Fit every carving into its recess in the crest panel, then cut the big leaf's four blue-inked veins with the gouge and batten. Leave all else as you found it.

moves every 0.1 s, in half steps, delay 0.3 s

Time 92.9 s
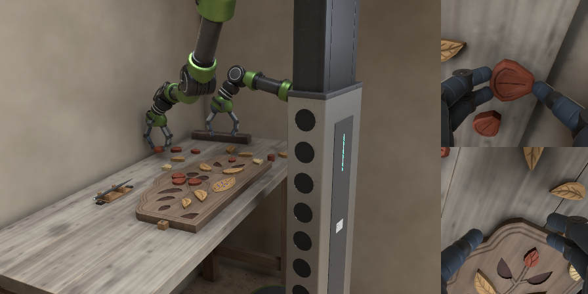C517 R499613674500600500600500509067t500457645i512542646m488542646e588566627 L433626683501600500404501529040t500527645i512469646m488471646e483553599

L590474349498476500500
L592482345498474500500
L594490344498474500500
L592498345500474500500
L594506344500474500500
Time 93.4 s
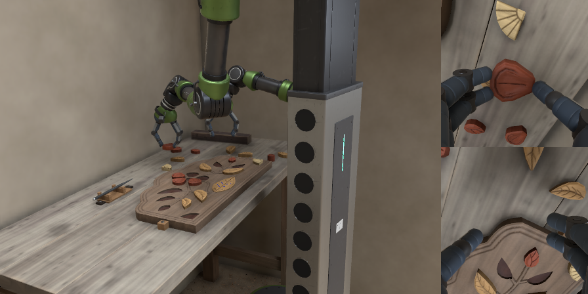C517 R499613674500600500600500509067t500457645i512542646m488542646e588566627 L448619658500600500401500516040t500528645i512469646m488471646e496566571

L592512345498474500500
L592520345498474498500
L588524351498476498500
L580528366500478500500
L564526391500482500500
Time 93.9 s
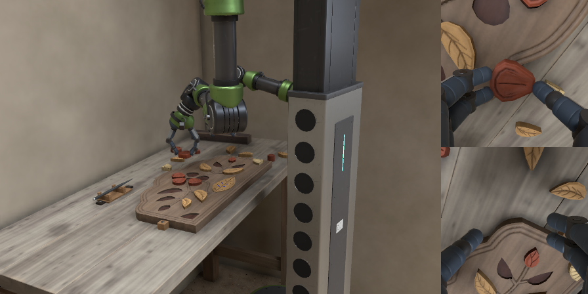C517 R499613674500600500600500509067t500457645i512542646m488542646e588566628 L467619628500600501400500498040t500528645i512469646m488471646e505567542

L541518428
hold
L509504485
hold
hold
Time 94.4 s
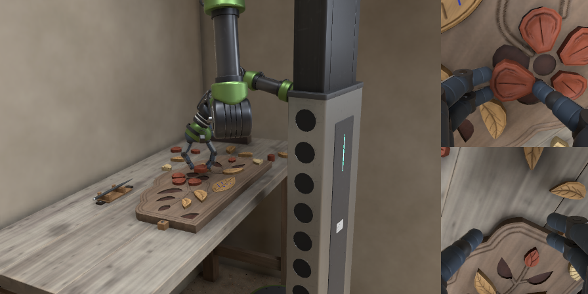C517 R499613674500600500600500509067t500457645i512542646m488542646e588566628 L480624606500600501401500485040t500528645i512469646m488471646e506563522

hold
Lm500505500
hold
hold
hold
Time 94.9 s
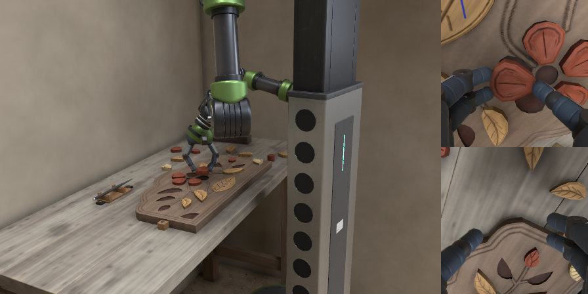C517 R499613674500600500600500509067t500457645i512542646m488542646e588566628 L480625605500600500401500485040t500528645i512469646m488471646e506563522

L498510502
L496518504498500500500
L496526504
L498526504
L500526502
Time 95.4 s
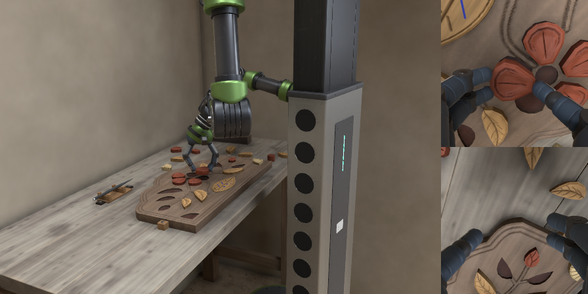C517 R499613674500600500600500509067t500457645i512542646m488542646e588566628 L480625605500600500401500485040t500528645i512469646m488471647e506563523

L502526500
hold
L502510498
hold
hold
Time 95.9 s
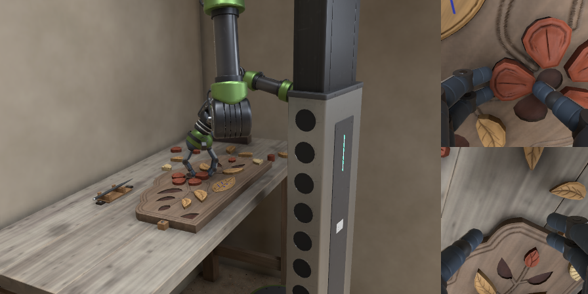C517 R499613674500600500600500509067t500457645i512542646m488542646e588566628 L480631606500600499401500485040t500528645i512469646m488471647e506563524

R470496519500490500500 L502504498t500494499i500507499m500504500
R436494540500480500500 Lt500498500i500502500m500501500
R399496562500472500500 Lt500501500i500499500m500499500
R380502572500466500500 L500504500t500502500i500498500m500497500
R373508577500464500500 L500502500t500503500i500496500m500496500
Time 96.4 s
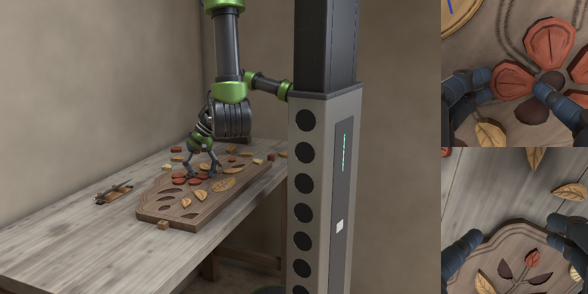C517 R496613676500600500599500513067t500457645i512542646m488542646e584567630 L480631606500600500401500485041t500528645i512469646m488471647e506563524

R371514579500462500500 L500494500t500504500i500495500m500494500
R373520579500462500500 L502470498t500507500i500492500m500491500
R375528576500464502500 L500444496
R380532572500466502500 L486424479500502500500i500499500m500497500
R392536565500468502500 L468418463500504500500
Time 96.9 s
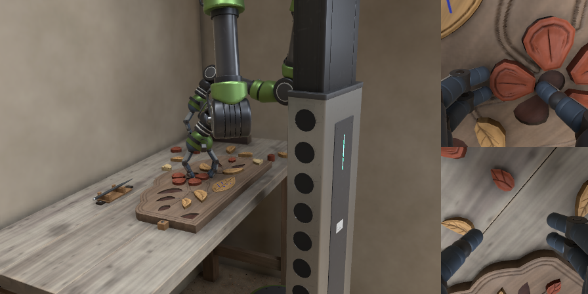C517 R471615691501600500593499536067t500457645i512542646m488542646e558566648 L480630606500600499401500485052t500534645i512464646m488466646e506563524

R411534555502474502500 L446424441500508500500
R432530541502480502500 L437434432500508502500
R460520524 L450456442500506502500
R481508512500494502500
hold
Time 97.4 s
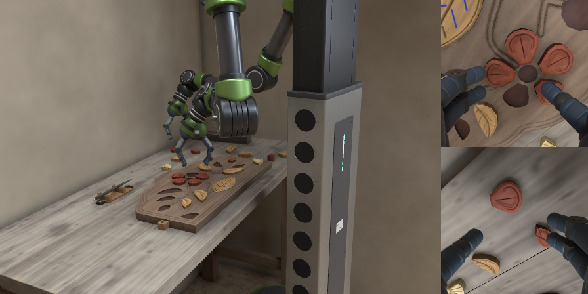C517 R450622704500600500584500555067t500457645i512542646m488542646e535556664 L472616599501600500401501488058t500537645i512462646m488463646e512560517

R500500502500498500500
hold
hold
R502498498
R502518500t500508500i500491500m500492500 L491496489
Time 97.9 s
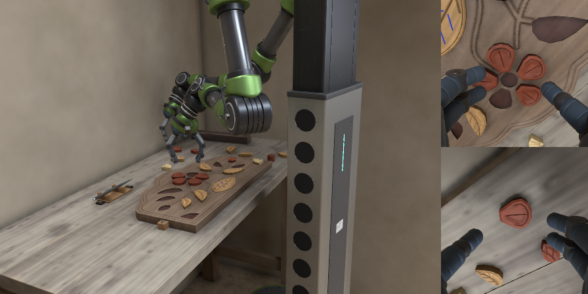C517 R447624706500600500582500557067t500457645i512542646m488542646e532553667 L469613595500600500401500490057t500537645i512462646m488463646e516559516

R502556502500502500500t500512500i500488500m500488500 L473494470500504500500
R502578504t500512500i500488500m500488500 L455494450
R502574502t500502500i500499500m500498500 L444498437500506500500
R502550502t500505499i500496500m500496500 L444504437502506500500
Rt500501500i500500501m500499500 L448508445502506502500
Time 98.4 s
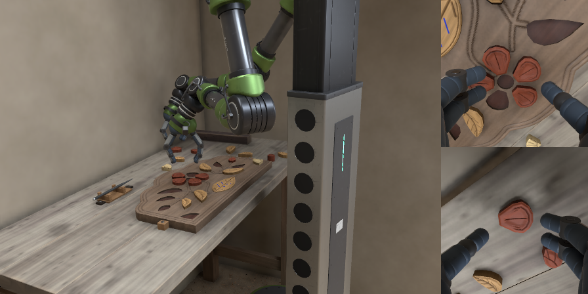C517 R447630706500600500582500557047t500468646i512532646m488532647e530552668 L465612591500600500400500491057t500537645i512462646m488463646e521558515

Rt500504500i500497500m500497500 L462508457
Rt500507499i500495499m500495499
Rt500509498i500494499m500493499
Ri500494499
R502494498t500509498i500493499m500492499
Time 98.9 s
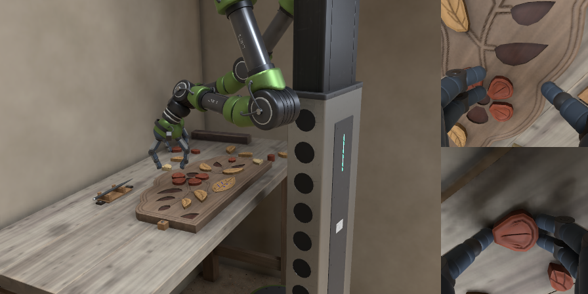C517 R447637707500600500582500557042t500471645i512530647m488530647e528550670 L456613581500600501400500494057t500537645i512462646m488463646e534556521

R502484498t500508498
R502468498
R502450500
R506436483500496502500
R515432450500488500500
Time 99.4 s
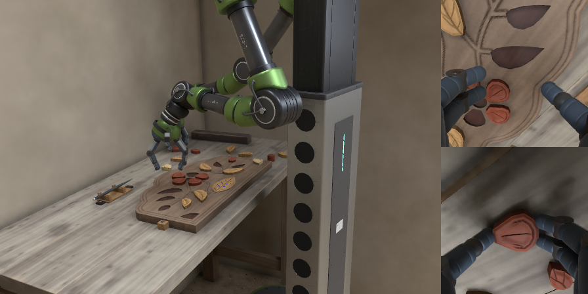C517 R447635706500600500582500557040t500471645i512529647m488529647e529551669 L456614581500600501400500494057t500537645i512462646m488463646e535556521

R524436411500478500500
R533444378500470500500
R538454356500464500500
R541464345500462500500
R543474339500460498500
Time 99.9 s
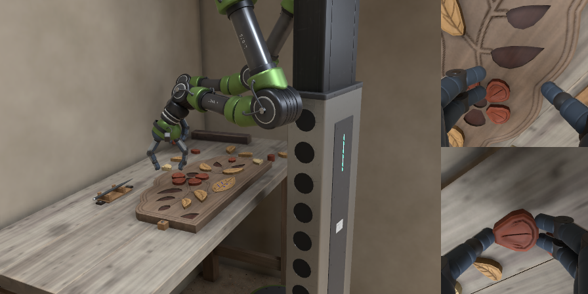C517 R449624698500600500578500562040t500471645i512529647m488529647e534555664 L456614581500600501400500494057t500537645i512462646m488463646e535556521

R543482339500460498500
R545490337498460498500
R545498339498460500500
R545504339498460500500
R545512339498458500500
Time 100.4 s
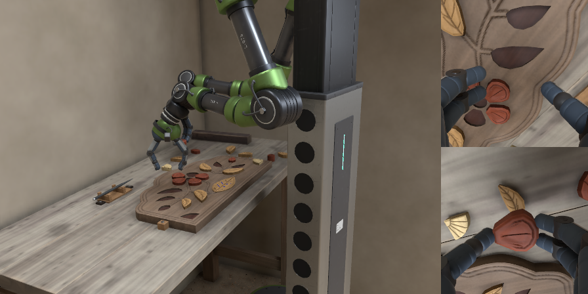C517 R458618664500600501557499582040t500471645i512529647m488529647e549564647 L456614581500600501400500494057t500537645i512462646m488463646e535556521

R545518339498458500500
R543522339498460500500
R540526351498464500500
R536528372498468498500
R527524407498476498500
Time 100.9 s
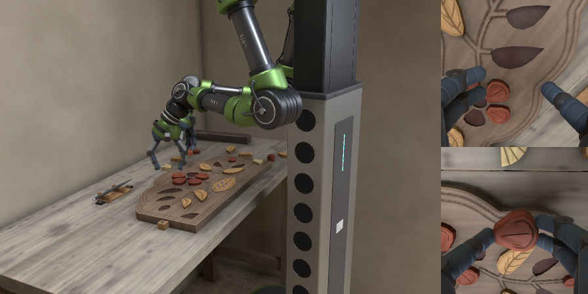C517 R466620632500600501532499595040t500471645i512529647m488529647e558567639 L456614581500600501400500494057t500537645i512462646m488463646e535556521

R517514444
hold
hold
hold
hold
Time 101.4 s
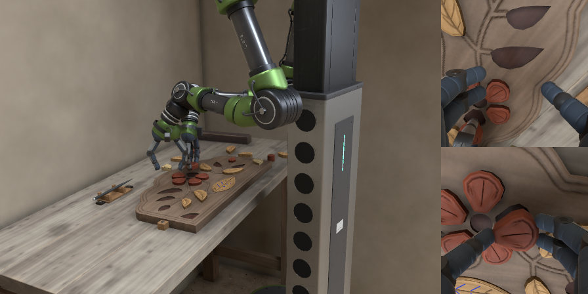C517 R471624614500600500517500599040t500471645i512529647m488529647e560567637 L456614581500600501400500494057t500537645i512462646m488463646e535556521

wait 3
R502498502
hold
hold
R504510502502500502500
R504520502
R504528502
R502528502
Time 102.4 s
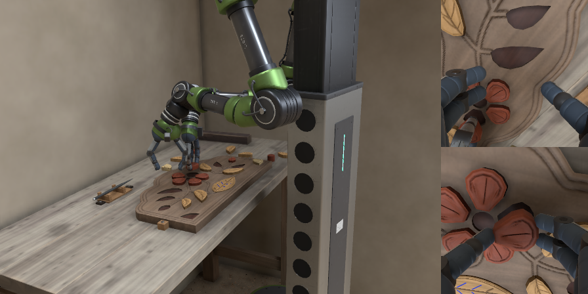C517 R471624614500600500517500599040t500471645i512529647m488529647e560567637 L456614581500600501400500494057t500537645i512462646m488463646e535556521

R502528502
R502526500
R502518500
R502510500500498500500
hold
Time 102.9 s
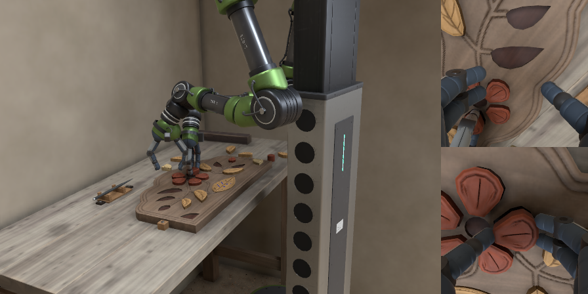C517 R471630615500600501517499599040t500471645i512529647m488529647e560567637 L456614581500600501400500494057t500537645i512462646m488463646e535556521

hold
hold
Rt500506499i500495499m500494499
R502504500t500502500i500498500m500498500
Rt500499500i500501500m500501500
Rt500498500i500503500m500502500
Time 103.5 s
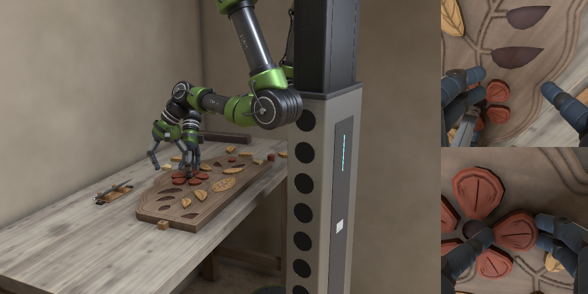C517 R471631614500600501516499599040t500471645i512529647m488529647e560567637 L456614581500600501400500494057t500537645i512462646m488463646e535556521

R502500500t500497500i500504500m500504500
R502494502t500497499i500505500m500505500
R502470502t500495500i500507501m500507501
R508446503i500505500
R537434510500498500500i500502500m500502500
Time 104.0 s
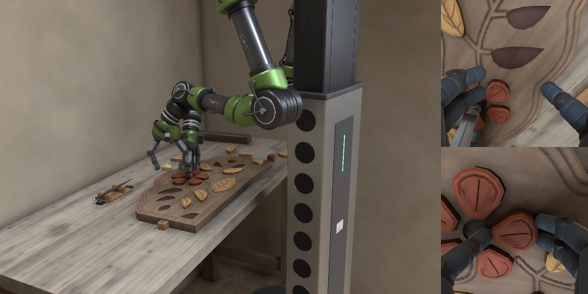C517 R471631614500600501516499599047t500467645i512532646m488531646e560567637 L456614581500600501400500494057t500537645i512462646m488463646e535556521

R574436519500496500500
R613448529500492500500
R638458537500490500500 L504498504498498500500
R653470542500488500500 L514494521498484500500
R659482543500488498500 L524490544500466500500
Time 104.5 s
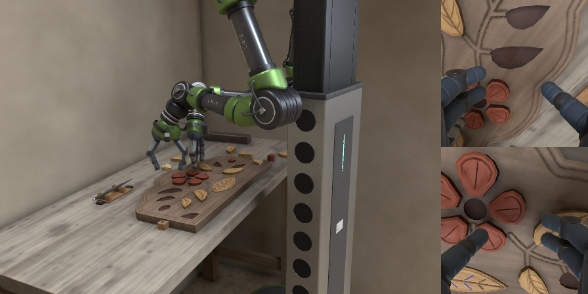C517 R478621616500600501514499599055t500463645i512536647m488535647e565567637 L455614581500600501400500494057t500537645i512462646m488463646e535556521

R659492543500488498500 L539486575502444500500
R659502543500488498500 L552482598504428502500
R659510541500488498500 L566478620518420502500
R655518541500488498500 L575472633535420507500
R640522535500488498500 L577470635553426505500
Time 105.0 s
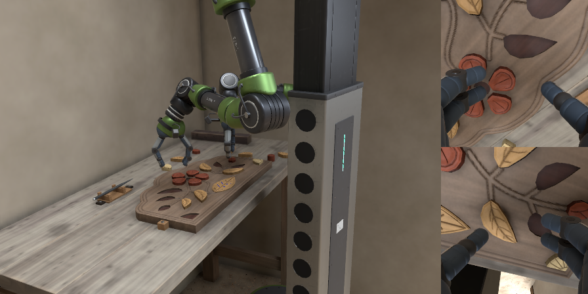C517 R508616625499600500507500600055t500463645i512536647m488535647e592566637 L460612588500600501403500475057t500537645i512462646m488463646e527559520

R615522529 L577472629564432500500
R576516517502494500500 L570478618569432487500
L562486607566430476500
L554494597559426464500
L549500590550424457500
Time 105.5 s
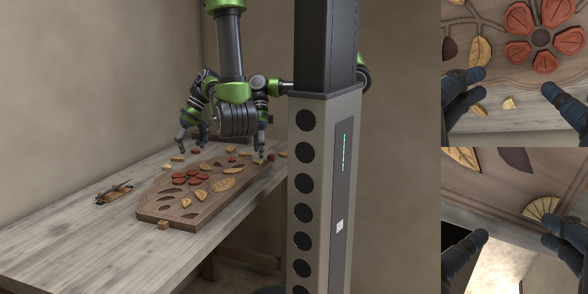C517 R537620632500600500499500600055t500463645i512536647m488535647e618555623 L475607617490594532431517430057t500537645i512462646m488463646e507564528

L544504586541422450500
L544508580533422447500
L544510578523420444500
L542512576515418442500
L542516578504418441500
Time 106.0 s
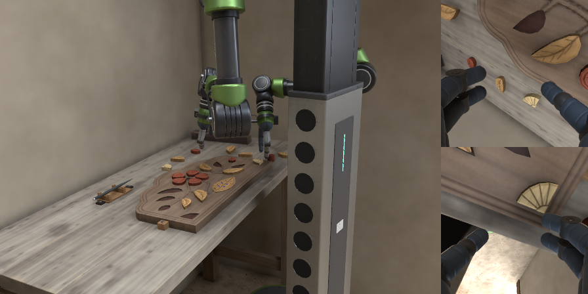C517 R538621633500600500498500600055t500463645i512536647m488535647e619554622 L484606634490582556476553418057t500537645i512462646m488463646e506565532

L542518580494418442500
L544524586481420446500
L547532592467422449500
L547538596452432456500
L547544596442442463500
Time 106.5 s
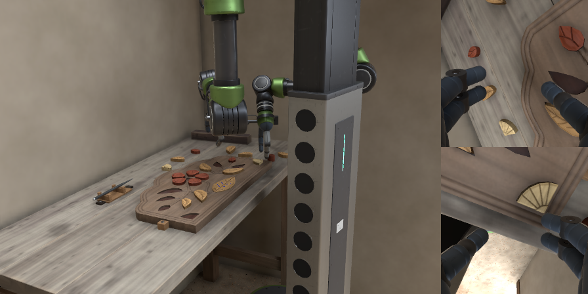C517 R538621633500600501498499600055t500463645i512536647m488535647e619554622 L494610651490584553549551429057t500537645i512462646m488463646e503568550

L543544588437456472500
L540544581440466480500
L535538569452472486500
L532534559465472491500
L524522538482478496500
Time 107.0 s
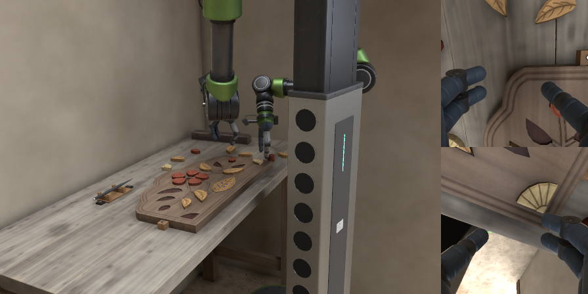C517 R538621633500600501498499600055t500463645i512536647m488535647e619554622 L503619670497599516582511444057t500537645i512462646m488463646e499562585

hold
hold
hold
L500500498
hold
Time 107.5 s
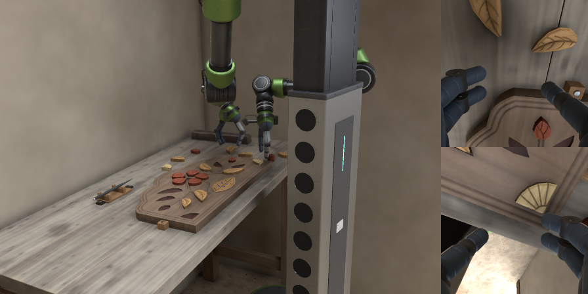C517 R538621633500600500498500600055t500463645i512536647m488535647e619554622 L507624677500600500589500455057t500537645i512462646m488463646e499555600

hold
hold
R500500496 L498498496
hold
hold
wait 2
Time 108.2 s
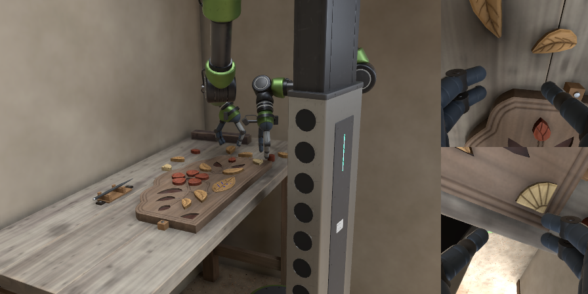C517 R538621633500600500498500600055t500463645i512536647m488535647e619554622 L507624677500600500589500455057t500537645i512462646m488463646e499555600

B500497502
B501487509
B503473520
R504500502498500500500 L504500504498500500500 B505461529
B506452535
B506447538
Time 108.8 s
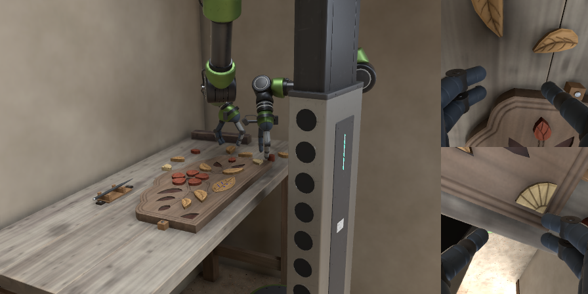C517 R539621634500600501497499600055t500463645i512536647m488535647e621554628 L506624678500600501590500456057t500537645i512462646m488463646e501555603

B507447540
B506451537
B505459531
B504470522
B502484513
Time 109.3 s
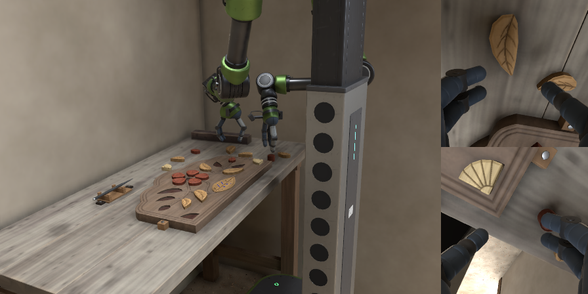C517 R546621656500600499483500599055t500463645i512536647m488535647e627554660 L508624695500600500595500469057t500537645i512462646m488463646e512555619

hold
hold
hold
hold
hold
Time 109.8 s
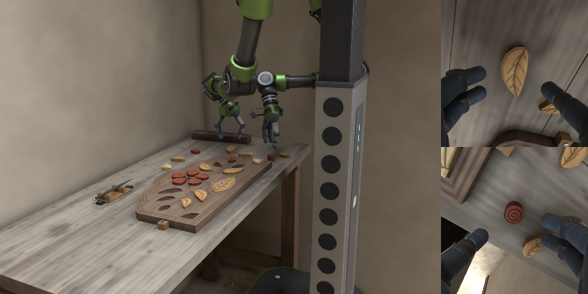C517 R547621664500600500478500597055t500463645i512536647m488535647e628554671 L507624701500600500597500474057t500537645i512462646m488463646e515555623

hold
hold
hold
hold
L500538498502502500500t500496500i500504500m500504500
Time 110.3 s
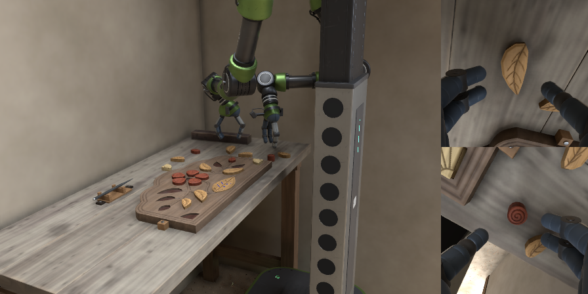C517 R548621664500600500478500597055t500463645i512536647m488535647e628554670 L507624701500600500597500474057t500537645i512462646m488463646e515555624

L500572502502504500500t500488500i500512500m500512500
L502582504500506500500i500512500
L500564502500504500500t500494500i500511500m500511500
L500536500t500497500i500502500m500502500
Lt500497500i500502500m500502500
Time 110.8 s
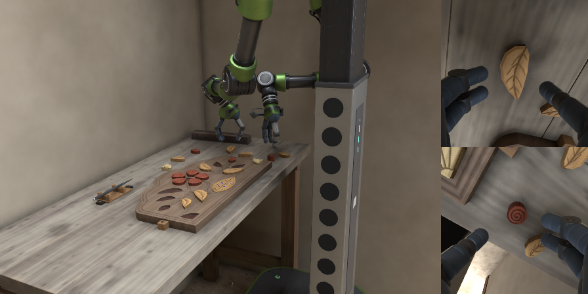C517 R547621664500600500478500597055t500463645i512536647m488535647e628554670 L507631701500600500596500473044t500530645i512469646m488469646e514553627

Lt500498500
Lt500496498i500504499m500503499
Lt500493498i500507499m500506499
L500498498t500493498
L500490498m500506499
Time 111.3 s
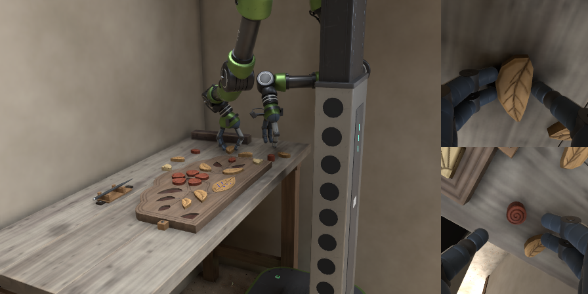C517 R547621664500600500478500597055t500463645i512536647m488535647e628554670 L507637702500600500596500472034t500526645i512475647m488475646e514551629

L500478498t500493498i500507498
L502458498t500492498
L499442494
L489436469504506500500
L479438439508510503500
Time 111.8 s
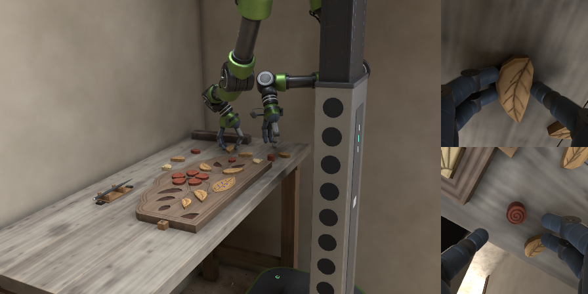C517 R547621664500600500478500597055t500463645i512536647m488535647e628554670 L507635702500600500596500472031t500525645i512476647m488476646e514552628

L471442418517508508500
L466448406529502513500
L462450391540500521500
L458452376547500526500
L452454358545510533500
